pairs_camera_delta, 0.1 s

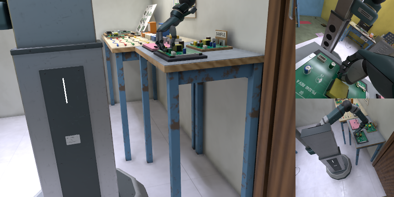R 88 -221 1153, 10 98 17, -97 13 -19, 12, tips 17 33 124, 24 61 125, 5 60 125. Base. Camera 993, -6 -95 -31

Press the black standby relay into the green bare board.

position x=-1 y=-14 z=-5 rotation rx=+0.0 ry=+0.0 rz=+0.1 grip=-2 thumb thumb_x=-1 thumb_y=+1 thumb_z=+0 index index_x=+0 index_y=+0 index_z=+0 middle middle_x=+0 middle_y=+0 middle_z=+0 | base forward=+0 left=+0 turn_left=+0.0
